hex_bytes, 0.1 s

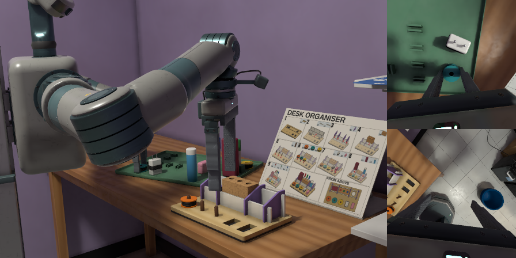R 50 297 971, 0 100 0, -29 0 -96, 128. L -239 530 1877, 0 100 0, -35 0 -94, 51. Base. Camera 1269, -1 20 98, 100 4 0

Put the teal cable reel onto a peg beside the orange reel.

800800800800800800000809801772800800800B09800800800
